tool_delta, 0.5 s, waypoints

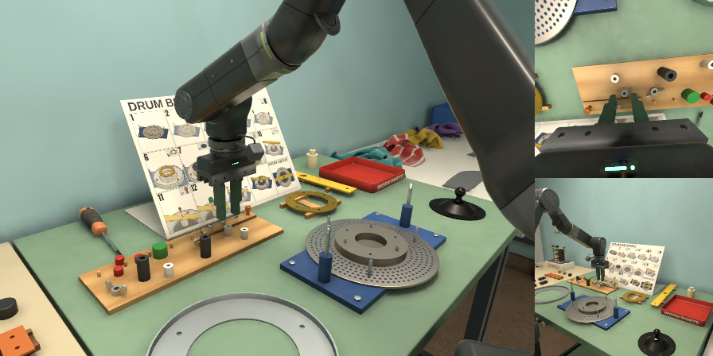R -71 324 691, 1 100 0, -71 1 -70, 26. Base. Camera 1239, 1 34 94, 100 -2 0

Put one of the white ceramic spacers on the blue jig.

R500501528499500500500 B500500500
